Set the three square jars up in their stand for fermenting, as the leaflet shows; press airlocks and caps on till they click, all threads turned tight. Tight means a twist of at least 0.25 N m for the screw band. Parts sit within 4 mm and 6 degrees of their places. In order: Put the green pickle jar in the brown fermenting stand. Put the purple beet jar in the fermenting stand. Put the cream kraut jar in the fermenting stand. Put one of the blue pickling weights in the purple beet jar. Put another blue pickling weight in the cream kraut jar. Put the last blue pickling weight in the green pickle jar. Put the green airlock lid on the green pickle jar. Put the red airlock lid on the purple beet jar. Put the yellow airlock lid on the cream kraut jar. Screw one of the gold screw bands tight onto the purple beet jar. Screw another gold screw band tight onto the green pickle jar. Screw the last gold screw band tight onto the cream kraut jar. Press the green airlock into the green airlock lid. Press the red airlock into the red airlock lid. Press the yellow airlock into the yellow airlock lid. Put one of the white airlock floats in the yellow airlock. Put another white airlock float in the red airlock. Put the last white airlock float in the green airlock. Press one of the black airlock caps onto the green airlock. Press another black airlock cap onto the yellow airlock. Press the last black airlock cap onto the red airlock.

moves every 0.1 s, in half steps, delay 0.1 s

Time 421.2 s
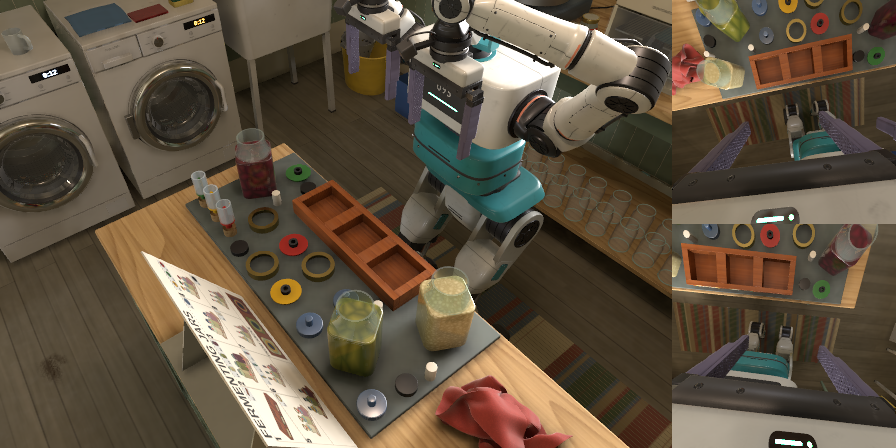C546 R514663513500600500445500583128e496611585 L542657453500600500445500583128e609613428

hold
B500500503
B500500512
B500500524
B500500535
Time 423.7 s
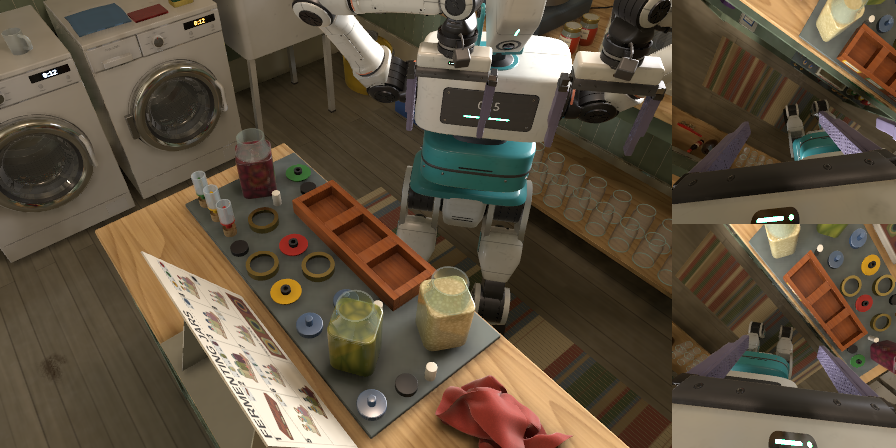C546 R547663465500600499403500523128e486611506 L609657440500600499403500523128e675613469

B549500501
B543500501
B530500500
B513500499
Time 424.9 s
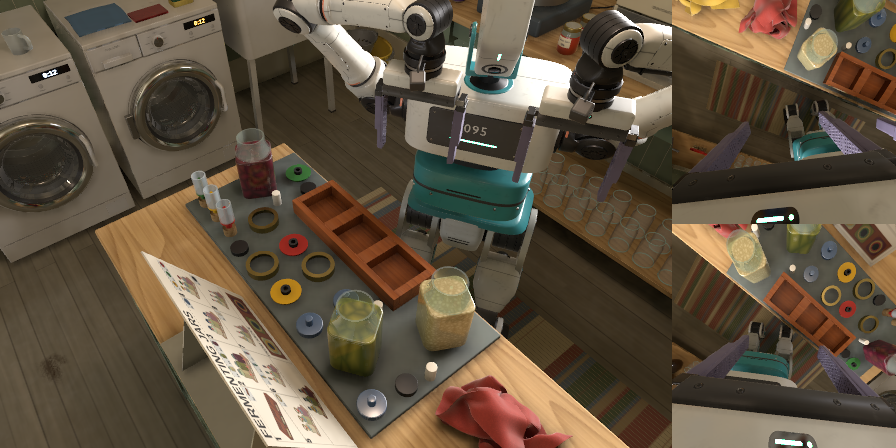C546 R530663452500600500409500542128e478611501 L586657416500600500409500541128e658613432

R498500499 L498500499 B500500426
B500500424
B500500425
B500500429
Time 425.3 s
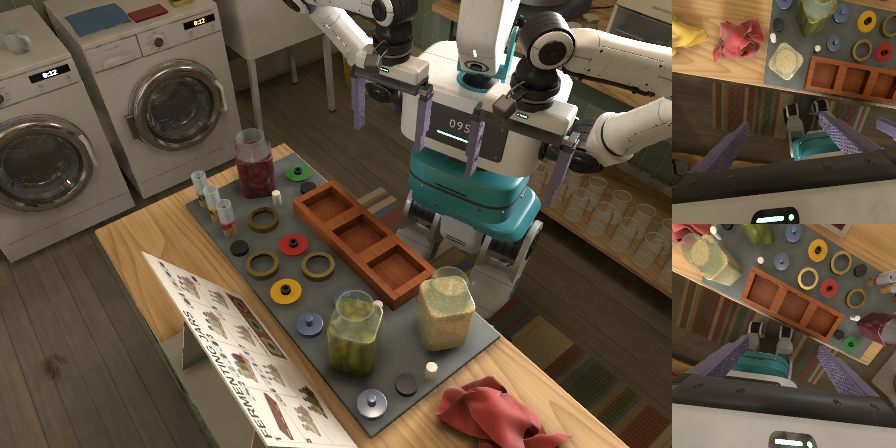C546 R518663465500600500421500561128e478611524 L564657417500600500421500561128e638613416

B500500434
B500500440
B500500448
B500500459
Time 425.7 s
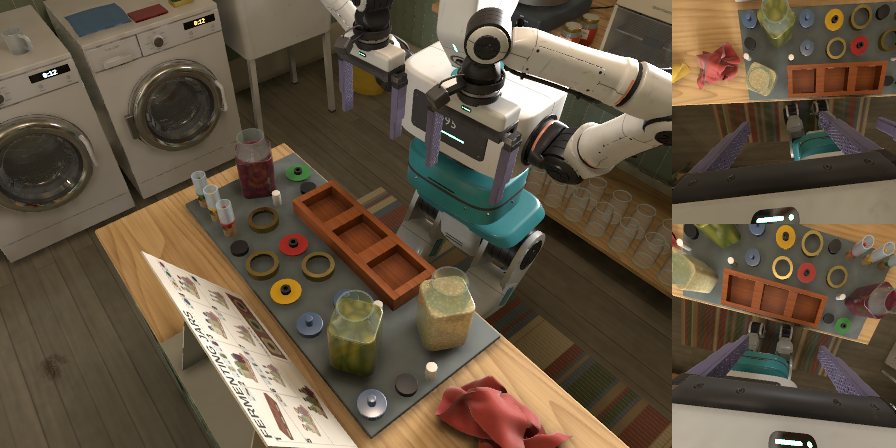C546 R511663478500600500435500576128e484611545 L546657422500600500434500575128e618613407

B500500470
B500500482
R501500498 L503500499 B500500493
hold
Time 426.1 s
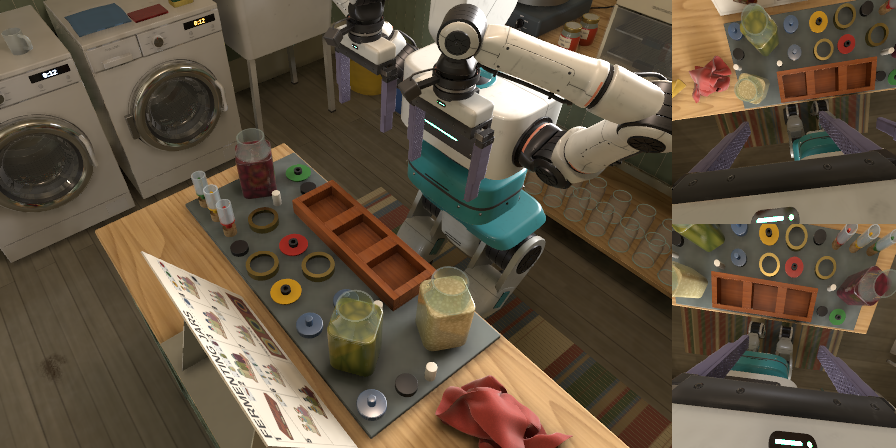C546 R508663484500600500441500581128e488611554 L540657425500600500441500580128e608613403

hold
hold
R500500500
hold
hold
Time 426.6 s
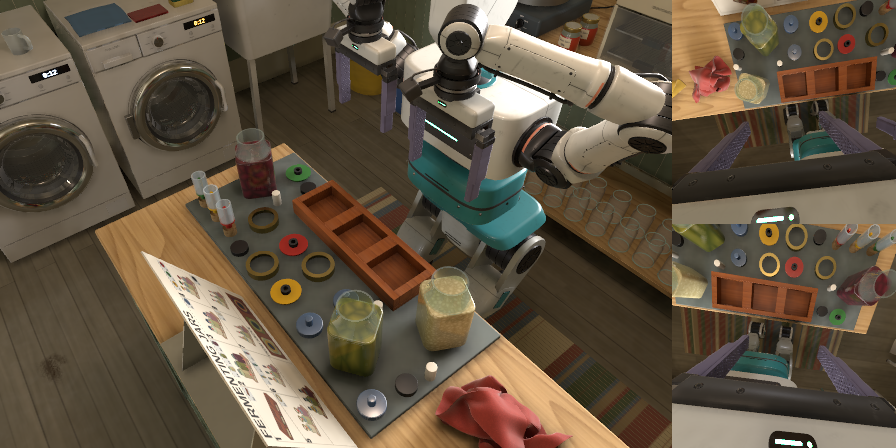C546 R509663484500600500441500581128e488611554 L540657425500600500440500580128e608613403

R465514513500508500486 L475520474500490500486
R428528527500514500500 L449542447500478500500
R400538534500520500500e465536549 L428558429501470498500e456514486
R388542538500522500500e469540550 L420564417500466500500e447516489
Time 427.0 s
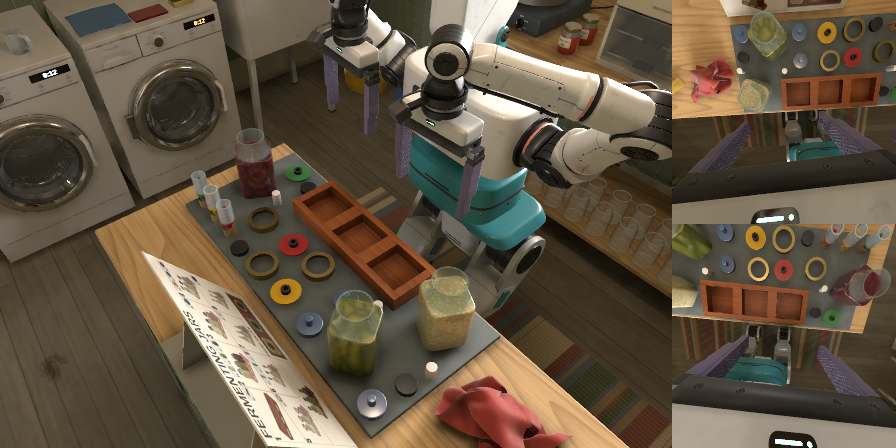C546 R498667487500600500447500585122e484614558 L533663418500600501432500573127e605615401

R387542542500524500500e471544549 L417566412499464502500e438522488
R386542543501524503500e473544544 L417566412497464501500e431526490
R382542542501524503500e475542538 L416566414497466501500e426530492
R383544540499524502500e479540533 L418566415497466501500e423536495
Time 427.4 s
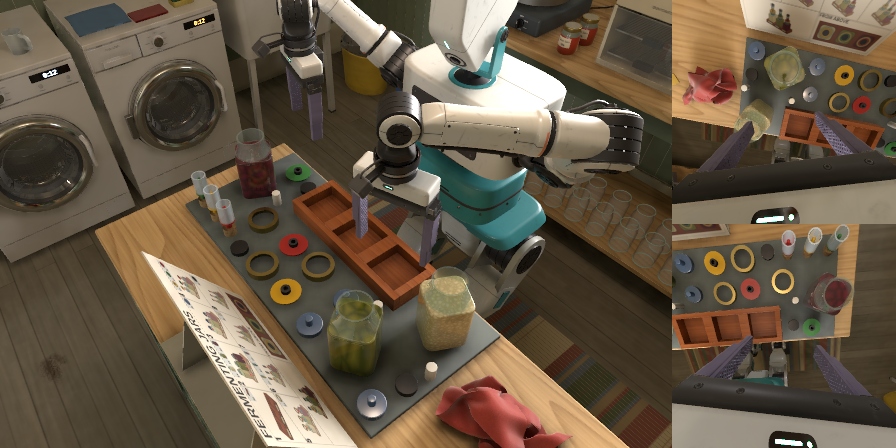C546 R473677497501600500463500593114e477624569 L515677398501600501415501552114e591619399

R385544541499524502500e481538527 L426558422497468501500e426538498
R387542542501524503500e483534517 L440546437497474503500e437542498
R397536537501520503500e486528510 L466526464499486504500
R417530529501516503500e490520505 L490508488499496502500
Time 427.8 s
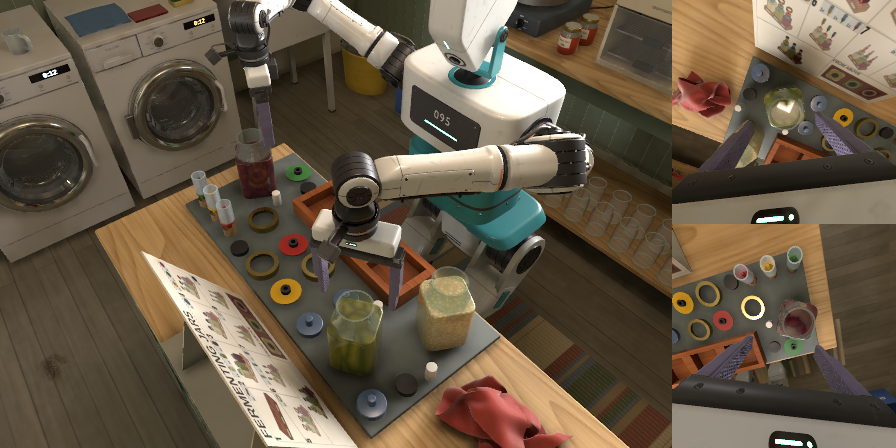C546 R448686506501600500480500598114e473633575 L500689383501600500406501533114e574628398

R453516517501510503500 L498498499
hold
R498498499 L500500500
R501498498499500502500
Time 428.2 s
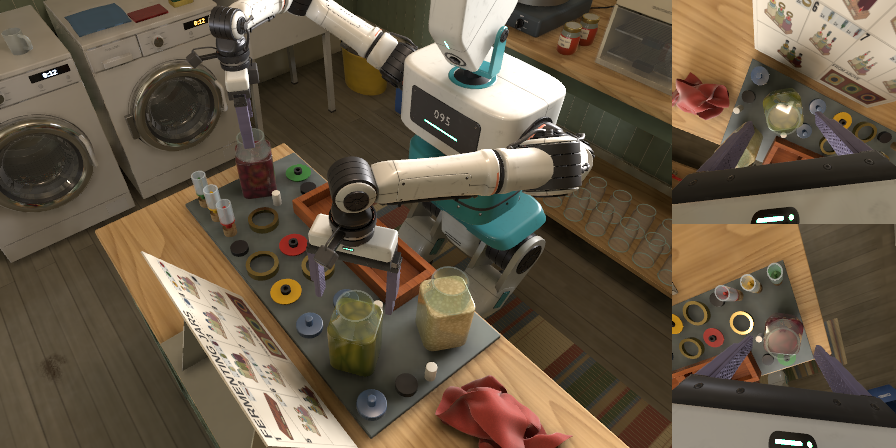C546 R440689509501600501486500599114e471636575 L500689383500600500406500533114e573629398

L500504500
L500530500
L501560498
L501574498e508534471
